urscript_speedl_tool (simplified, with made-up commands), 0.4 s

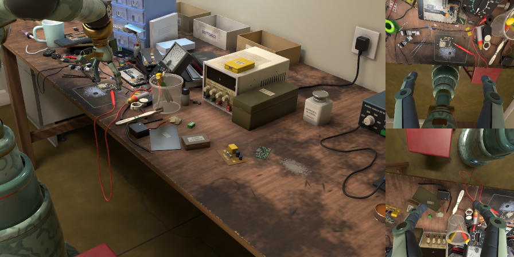R -196 468 1038, 8 100 6, -76 2 65, 63, tips 0 -37 97, 0 37 97. L -264 390 1313, -3 100 -2, 60 0 -80, 83, tips 0 50 96, 0 -49 97. Camera 625, 1 50 87, 100 -1 0

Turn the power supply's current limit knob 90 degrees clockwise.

right: speedl(in_tool([-0.110, -0.113, 0.034, 0.36, -0.59, -1.43]), a=5)
right: rq_move(140)
right: set_thumb([0.000, 0.017, 0.001])
right: set_index([0.000, -0.039, 0.000])
left: speedl(in_tool([0.000, 0.000, 0.000, 0.00, 0.00, 0.00]), a=5)
left: rq_move(0)
left: set_thumb([0.000, 0.000, 0.000])
left: set_index([0.000, 0.000, 0.000])
